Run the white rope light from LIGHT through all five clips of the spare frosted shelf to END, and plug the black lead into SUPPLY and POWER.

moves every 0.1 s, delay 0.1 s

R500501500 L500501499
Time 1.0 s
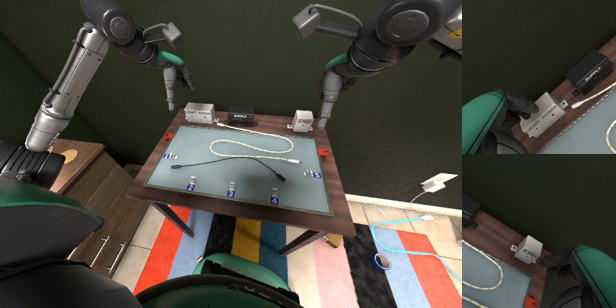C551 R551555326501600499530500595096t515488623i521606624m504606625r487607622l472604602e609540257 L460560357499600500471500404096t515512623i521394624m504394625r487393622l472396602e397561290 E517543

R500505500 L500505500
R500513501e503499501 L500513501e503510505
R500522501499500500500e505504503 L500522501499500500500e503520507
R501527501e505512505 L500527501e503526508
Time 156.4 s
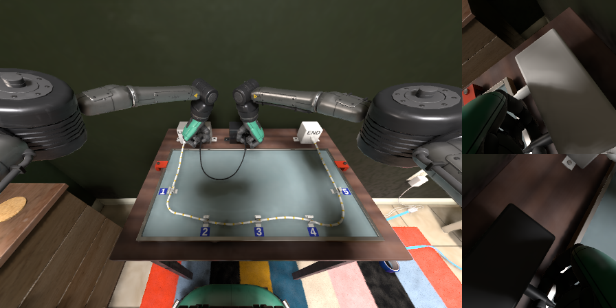C546 R515604362456590502590544499000t517536605i519557607m507545562r490543556l478542551e564536295 L472604362533594503594467507000t517464605i519443607m507455563r490458556l478458551e433532295 E500535

hold
Lt504484491i503517488m500499500r500499500
hold
R500501502
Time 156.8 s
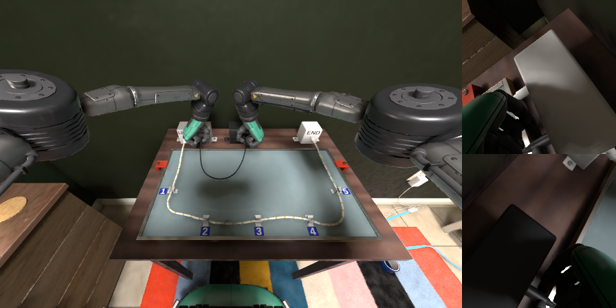C546 R515604363456590503590544499000t517536605i519557607m507545562r490543556l478542551e563536296 L472604363533594503594467507000t517464605i519443607m507455563r490457556l478458551e434532295 E500535

R500501504
R500501506
R500501509
R500501511
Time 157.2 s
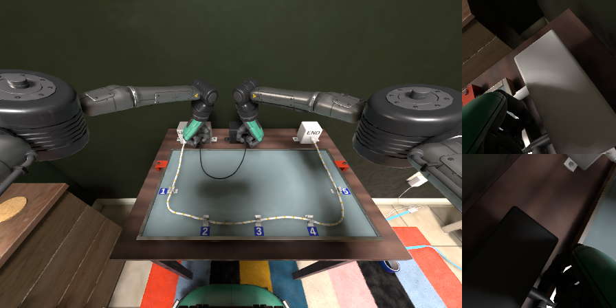C546 R515604364456590503590544499000t516536605i518558607m507545562r490543556l478542551e562536296 L472604363533594504594467507000t517464605i519443607m507455563r490457556l478458551e434532295 E500535

R499500511 L500501505
R499500510 L501501507
R500501509 L502501510
L502501512
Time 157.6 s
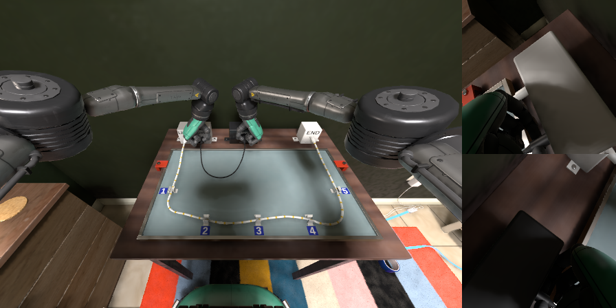C546 R514604366456590503590544499000t515537605i518558607m507545562r490543556l478542551e559537297 L472603364533595503594467507000t517464605i519443607m507455563r490457556l478458551e435532296 E500535

L502501513501500500500
L502501512
L502501511t503483490i503517489
hold
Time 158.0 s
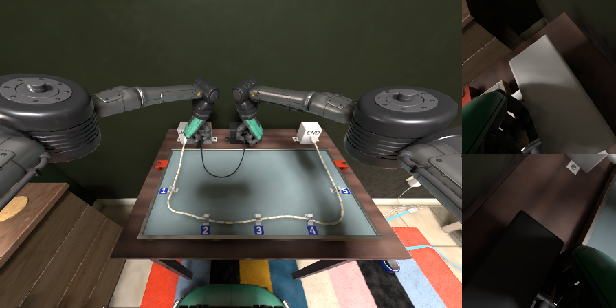C546 R514604367456590503590544499000t515537605i518558607m507545562r490543556l478542551e559537297 L472603367532595504594467507000t516464605i519443608m507455563r490457556l478458551e437533297 E500535

hold
hold
R501502505t504512494i503487493 L501501506t504488494i502514492
R501502504t501504498i501495498 L501501504t502496498i501505498
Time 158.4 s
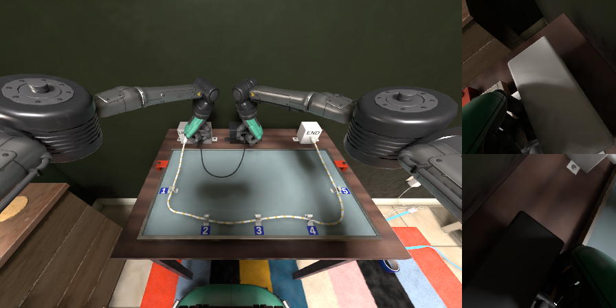C546 R514604367456590503590544499000t515537605i518558607m507545562r490543556l478542551e559537297 L472603367532595504594467507000t514463605i519442608m507455563r490457556l478458551e438534297 E500535

R501502502t500499500i500501500 L501501502t500501500i499500500
R501502501t500499500 L501501501t500502500i499499500
R501502500t501498500i500502499 L501501500t500502500i499499499
R502500500i500502500 L501500499t500503501i500499499
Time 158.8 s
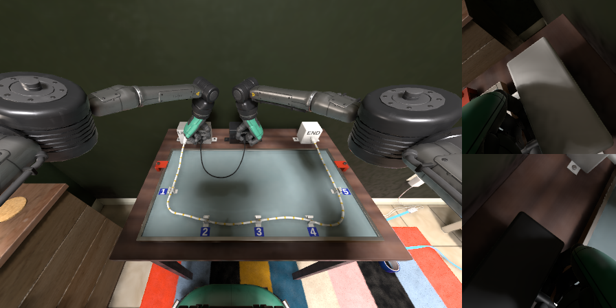C546 R514604365456590503590544499002t514535605i518559608m507545562r490543556l478542551e561537296 L472603366533594504594467507003t514465605i519440609m507455563r490457556l478458551e436533295 E500535

R502495500t501495501i499506500m500499502r500499501l500499501 L501495499t501506500i500495499m500501502r500501501l500501501
R502487499t501487500i499511500m500499506r500499502l500500503 L500488499t501511501i499488499m500501505r500500503l500500503
R507476492500501501500t502490500r500498506l500499504 L498478494499500499500t502509500i498487499m500500506r500502506l500501504
R515468485500501502500t501493500i499506500m500500506r500499504l501498506 L496471487499500497500t502506501i499493500m500500506r500501504l501502506
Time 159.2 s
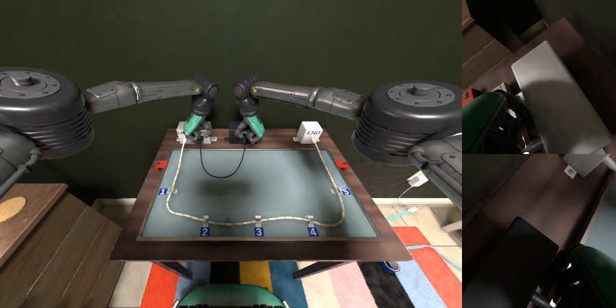C546 R515600365456590503590544499015t515526606i517568607m507544566r490542557l478542553e562535295 L472600365533594504594467506015t515473606i518432607m507456566r490458558l478458553e436531295 E500535

R524464477500502503500t501499501m500500506r500498506 L493466477500499495500i499499500m500500506l501503504
R531464470499502504500r500499505l500500502 L490464469500499492500t501501501m500501505r500500502l500500502e456470483
R534464467499502504500m500500503l500500502 L488463465500500491500t500501500l500500502e454473479
R534464467499502504500e548479475 L489463465499500491500r500500502
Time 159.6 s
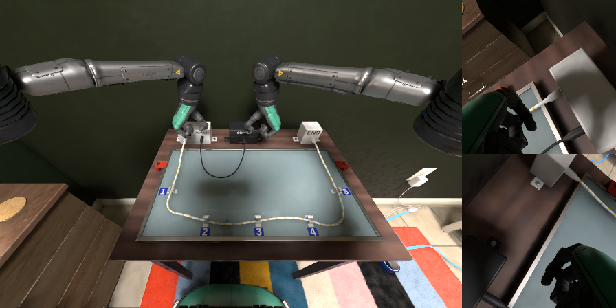C546 R525585355451587505587549496020t516522607i517571607m507544573r490540564l478540558e579527291 L469585356541591505591459507020t517477606i517428607m507456573r490459562l478460558e422522291 E500535

R529470471499502504500m500500501r500500501l501499502e539483476 L490469470499500493500r500500502
R522477478498502503500 L492476477499499494500r500500502
R512489487 L495489487
R504497496 L499496496r500501501
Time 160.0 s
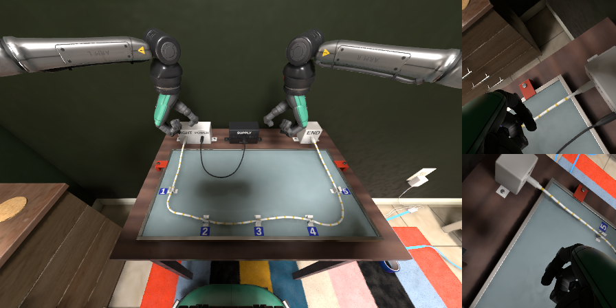C546 R536573344447585505584553493020t516523607i517571607m507544574r490540566l479539560e596521282 L466572344549587505586450508021t516478606i517428607m507456574r490459565l478460559e407516283 E500535

Lr500501501
R500502501500500500500
hold
R500500499
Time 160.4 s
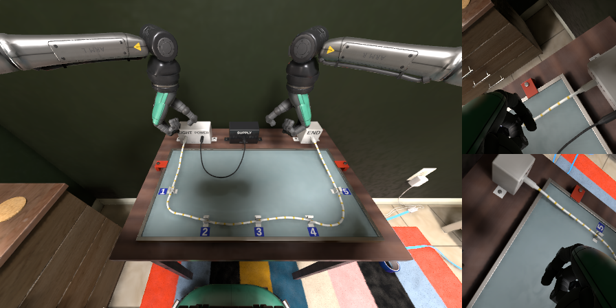C546 R536573343447585505584553493020t516523607i517571607m507544574r490540566l479539560e597521281 L466572344550587504586450508021t516478606i517428607m507456574r490460566l478460559e407516282 E500535

hold
hold
hold
hold
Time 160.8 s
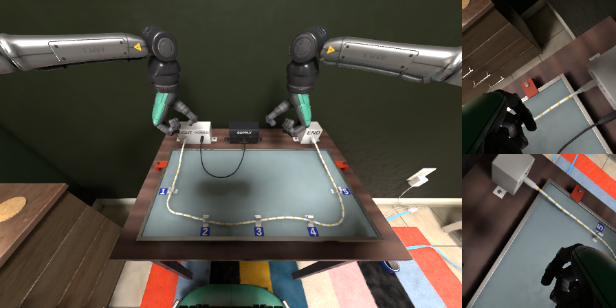C546 R536573343447585505584553493020t516523607i517571607m507544574r490540566l479539560e597521281 L466572344550587504586450508021t516478606i517428607m507456574r490460566l478460559e407516282 E500535

hold
hold
hold
hold
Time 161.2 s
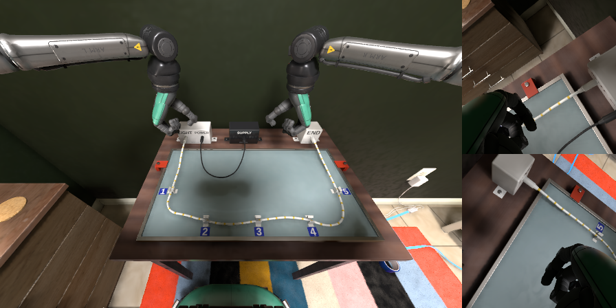C546 R536573343447585505584553493020t516523607i517571607m507544574r490540566l479539560e597521281 L466572344550587504586450508021t516478606i517428607m507456574r490460566l478460559e407516282 E500535

done
